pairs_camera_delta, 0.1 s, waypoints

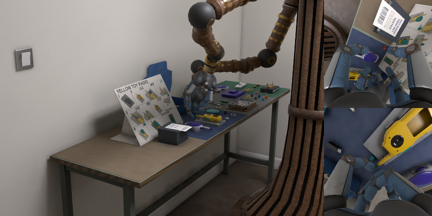R 172 43 2491, -8 94 33, -54 24 -81, 12, tips 0 -24 163, -26 0 110, 0 8 173, 16 0 141. L 169 -22 2242, -33 88 35, -72 0 -69, 80, tips 0 50 179, 50 0 179, 0 -50 179, -50 0 179. Base. Camera 783, -1 -96 -28

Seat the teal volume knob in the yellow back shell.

R: position x=+0 y=+0 z=+0 rotation rx=-0.1 ry=+0.1 rz=-0.1 grip=+6 thumb thumb_x=+0 thumb_y=+0 thumb_z=+0 index index_x=+1 index_y=+0 index_z=+3 middle middle_x=+0 middle_y=+7 middle_z=+3 ring ring_x=+5 ring_y=+0 ring_z=-7 | L: rotation rx=+0.3 ry=-0.8 rz=+0.1 grip=-1 thumb thumb_x=+0 thumb_y=-1 thumb_z=+0 index index_x=+0 index_y=+0 index_z=+0 middle middle_x=+0 middle_y=+0 middle_z=+0 ring ring_x=+0 ring_y=+0 ring_z=+0 | base forward=+0 left=+0 turn_left=+0.0
